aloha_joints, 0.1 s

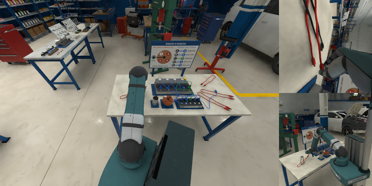R joints 70 57 95 -31 -63, 270 -656 868, -32 -69 -64, 91 -42 0, 3, tips 16 34 124, 16 59 125, 7 45 63. Torso joints 673. Base. Head -65 46. Camera -26 100 1626, 29 -62 -72, -90 -43 0
[1.227, 0.994, 1.663, -0.548, -1.101, 0.04, 0.016, 0.034, 0.124, 0.016, 0.059, 0.125, 0.007, 0.045, 0.063, 0.673, 0.000, 0.000, 0.000, -1.130, 0.810]

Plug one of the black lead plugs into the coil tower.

[1.187, 1.003, 1.601, -0.465, -1.062, 0.00, 0.016, 0.046, 0.120, 0.018, 0.047, 0.121, 0.007, 0.045, 0.063, 0.673, 0.000, 0.000, 0.000, -1.131, 0.810]
